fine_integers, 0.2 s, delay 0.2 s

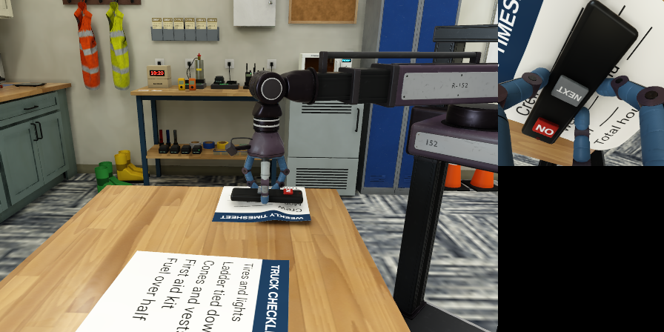R 554 -285 927, 0 0 -100, -73 -69 0, 47, tips 0 -44 147, 21 14 145, -21 14 145. Camera 1148 289 1260, -65 -69 -31, -73 68 1
55408,-28481,92730,28850,-12430,-30,4676,0,-4389,14677,2062,1430,14463,-2113,1366,14468

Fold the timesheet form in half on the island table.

55405,-28481,91859,28853,-12430,-26,3141,0,-2489,14277,1763,630,14263,-1813,665,14268
